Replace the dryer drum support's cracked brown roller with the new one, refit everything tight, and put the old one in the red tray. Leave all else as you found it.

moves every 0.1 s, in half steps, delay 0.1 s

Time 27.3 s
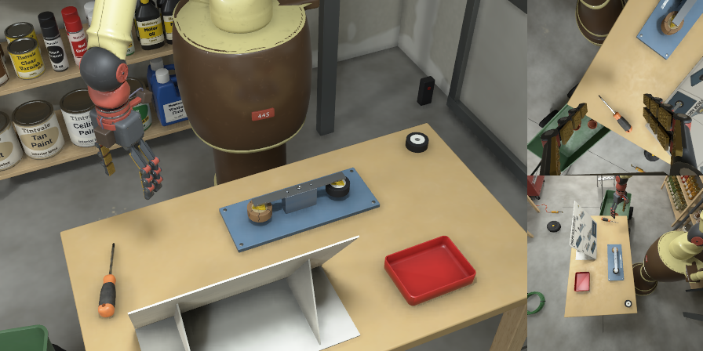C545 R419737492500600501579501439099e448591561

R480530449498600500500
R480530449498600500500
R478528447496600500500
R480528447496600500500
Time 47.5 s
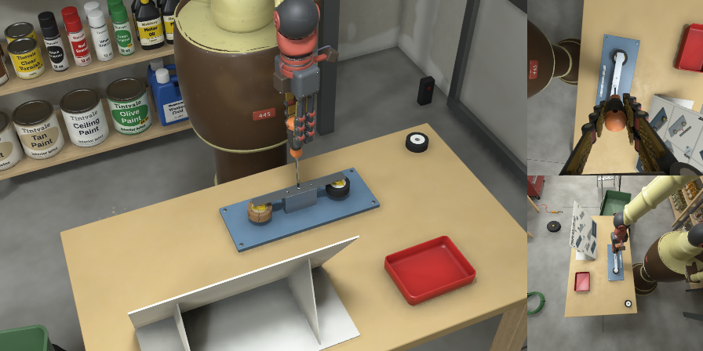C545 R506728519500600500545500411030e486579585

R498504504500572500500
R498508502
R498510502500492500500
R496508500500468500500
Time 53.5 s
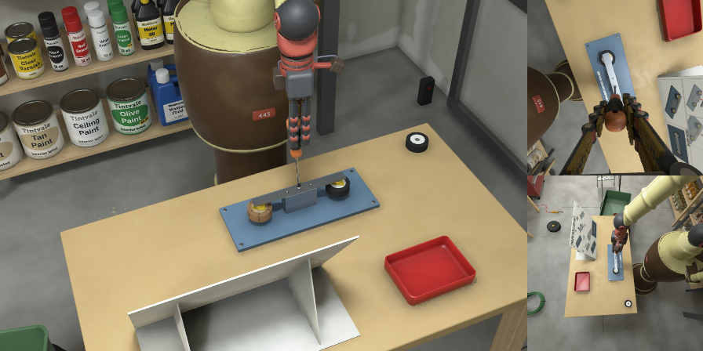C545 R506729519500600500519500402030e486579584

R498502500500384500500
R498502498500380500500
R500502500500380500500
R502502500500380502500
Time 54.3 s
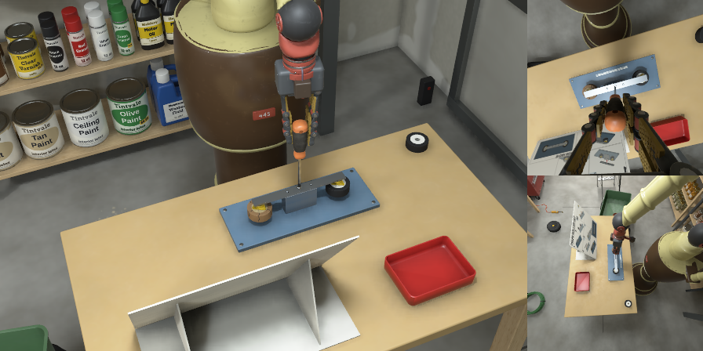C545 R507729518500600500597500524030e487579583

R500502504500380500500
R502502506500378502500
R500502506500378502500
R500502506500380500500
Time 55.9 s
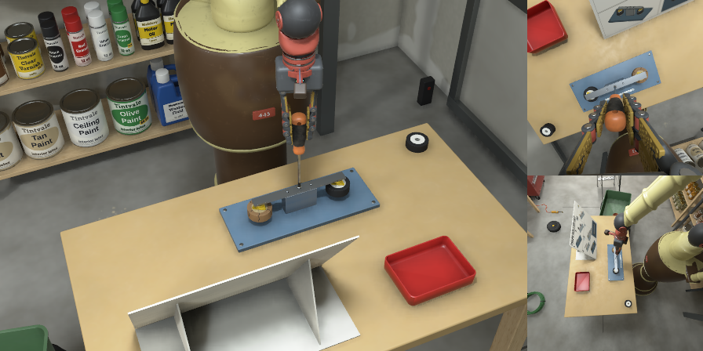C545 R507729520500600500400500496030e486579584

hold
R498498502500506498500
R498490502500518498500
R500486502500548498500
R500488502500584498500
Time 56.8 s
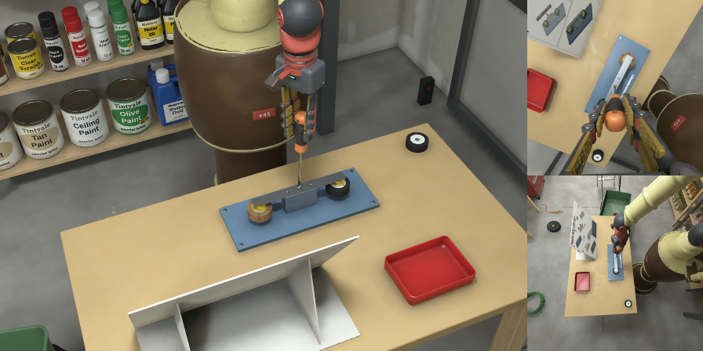C545 R507728520500600500430500571030e486578585

R498496498500618498500
R496496498500620498500
R496496498500620500500
R496496498500620500500
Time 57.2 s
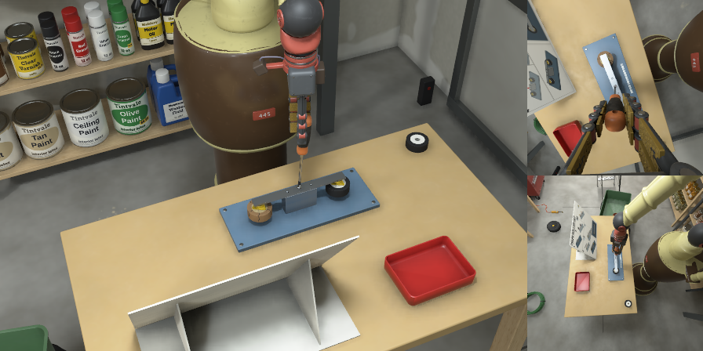C545 R508728519500600500506500600030e486578585

R496498498500618498500
R496498500500618498500
R494496500500618498500
R492496500500620498500
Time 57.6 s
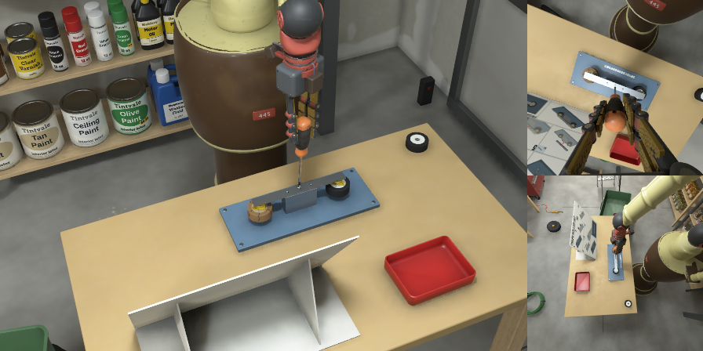C545 R507728519500600500578500563030e486578584

R492496500500620498500
R492498502502620498500
R494496502500618498500
R494496504500618500500
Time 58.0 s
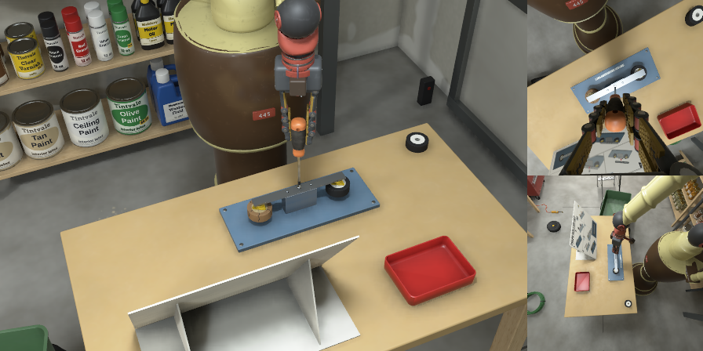C545 R506728518500600500599500484030e486578584

R494496504500618500500
R494498506500620498500
R496498506500620498500
R496496506500620498500
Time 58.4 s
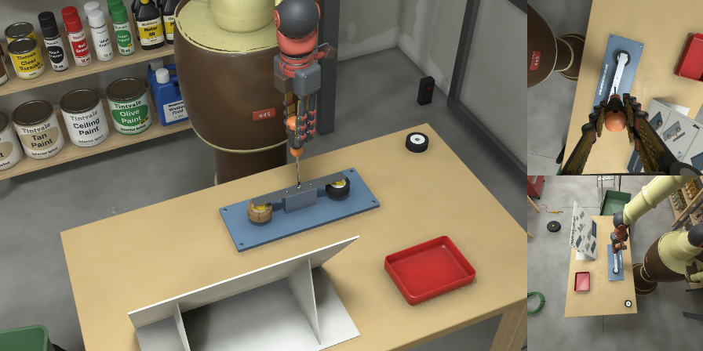C545 R506728519500600500554500416030e486578584

R496498504500594500500
R498504502500550500500
R498508502500506500500
R498508502500482500500
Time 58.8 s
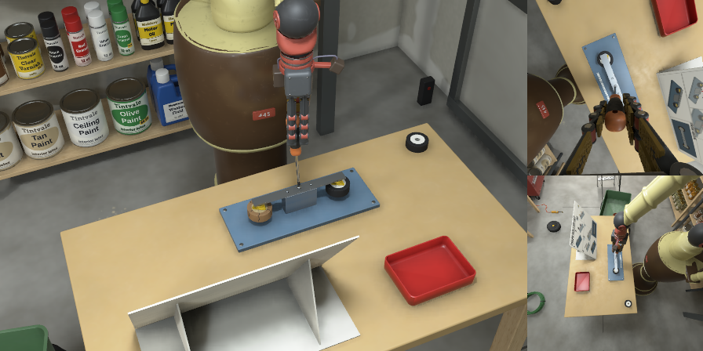C545 R506729519500600500504500400030e486578584

R498504502500452500500
R498502500500416500500
R498502498500390500500
R498502498500382500500
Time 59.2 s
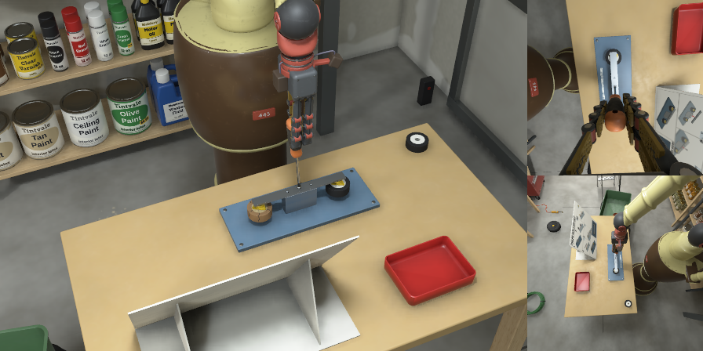C545 R506729519500600500544500410030e486579584

R500502500500380500500
R500502500500380500500
R502502502500378502500
R502502502500378502500
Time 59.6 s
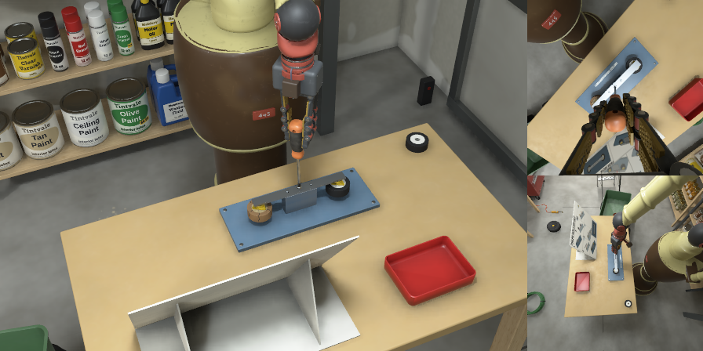C545 R506729518500600500596500472030e486579583

R502502504500378500500
R500502504500380500500
R500502504500380500500
R500502504500380500500
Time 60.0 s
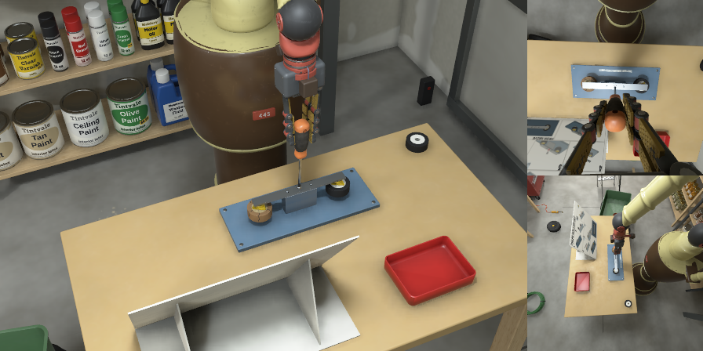C545 R507729518500600500585500553030e487579583

R500502506500378502500
R500502506500378502500
R498502506498378502500
R498502506500380500500
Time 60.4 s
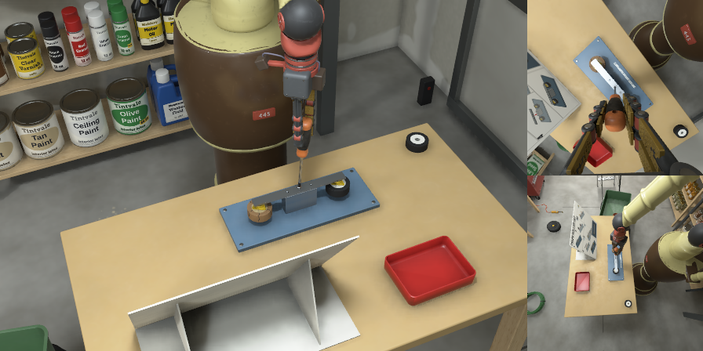C545 R508729519500600500518500598030e487579583

R496502506500380500500
R496502506498380500500
R496502508498378500500
R496502506498378500500
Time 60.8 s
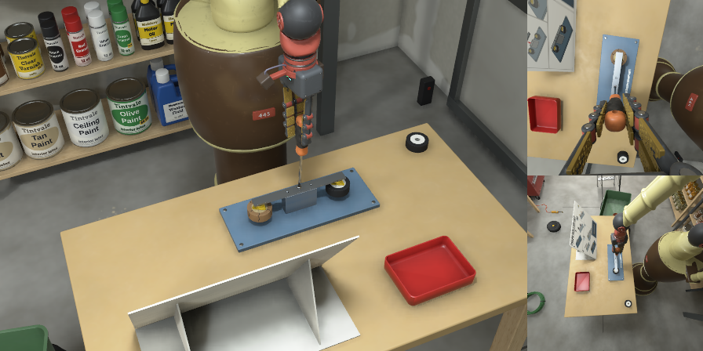C545 R507729520500600500440500580030e487579584

R496502506498378502500
R494502504498380500500
R494502504500404500500
R496502502500448500500
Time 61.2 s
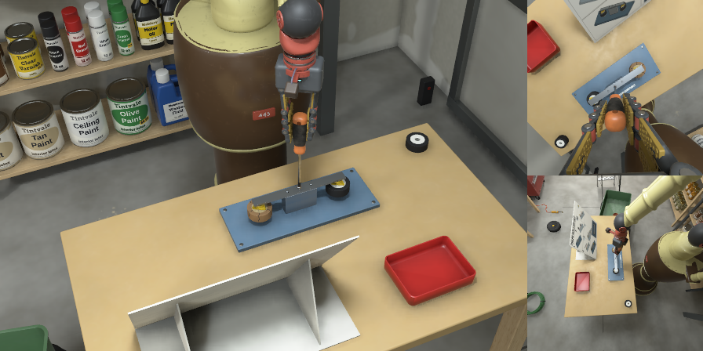C545 R507729520500600500400500509030e487579584

hold
hold
hold
R498494502500512498500
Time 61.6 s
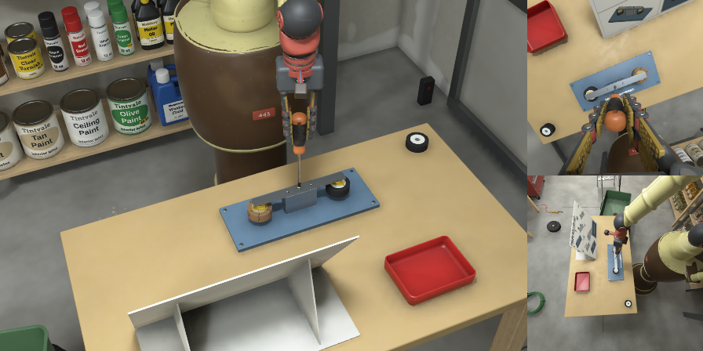C545 R507729520499600500400499496030e487579584

R498488502500532498500
R500486502500566498500
R500490502500598498500
R500494500500614500500
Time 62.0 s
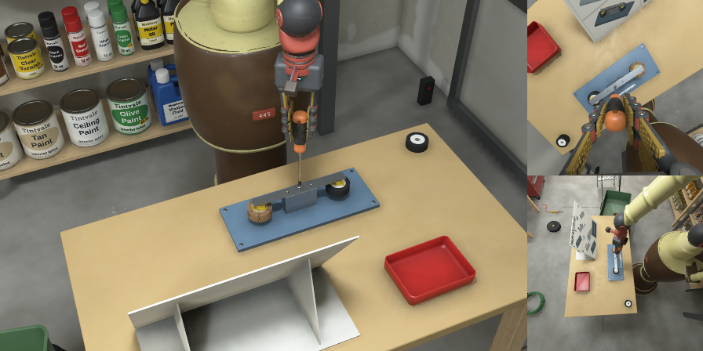C545 R507728520500600500404500528030e486578585

R500496498500618500500
R500496496500618500500
R500498498500618498500
R498496498500618498500
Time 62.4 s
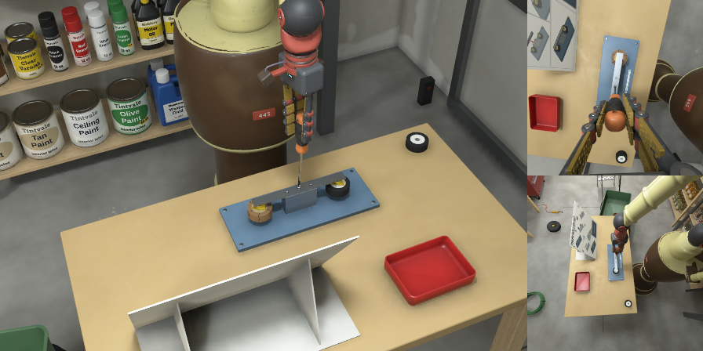C545 R508727519500600500456500590030e487578585

R496496498500620498500
R496496498500620500500
R496498498500618500500
R496498498500618498500
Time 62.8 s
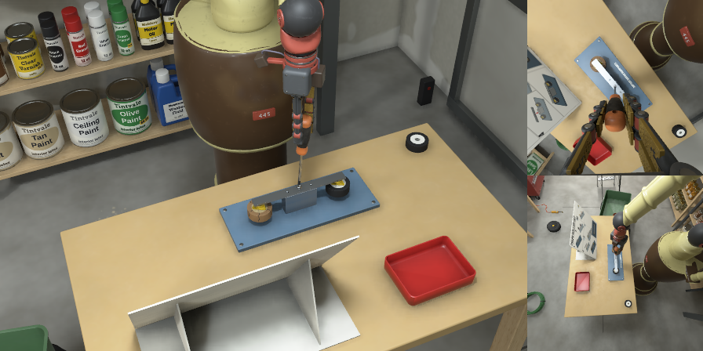C545 R508727519500600500537500593030e486578585

R494496498500620498500
R492496500500620498500
R492496502500618498500
R492498502500618498500
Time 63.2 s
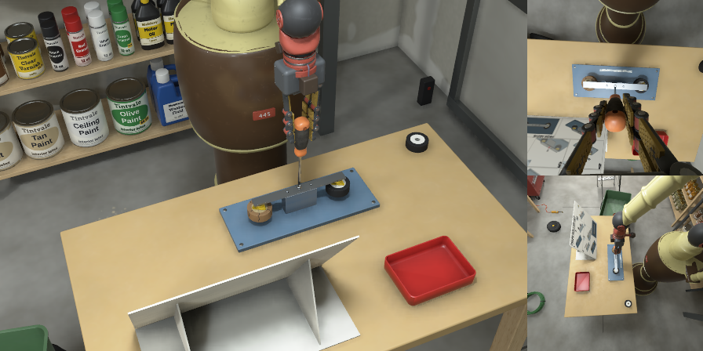C545 R507727518500600500594500535030e486578584

R494496502500620498500
R494496502502620498500
R494496504502618498500
R494498506500618500500
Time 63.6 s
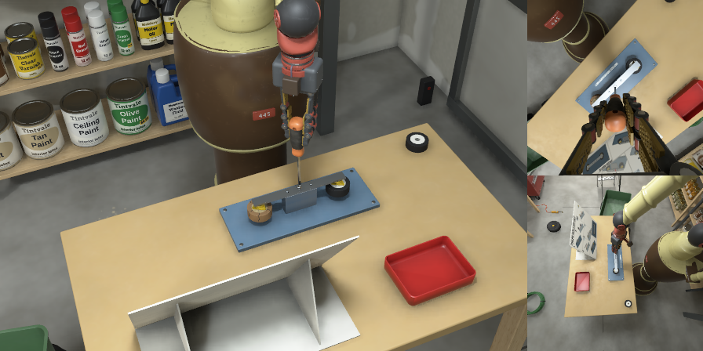C545 R506727518500600500589500454030e486578584

R494498506500620500500
R496496506500620500500
R496496506500612498500
R498502504500572498500
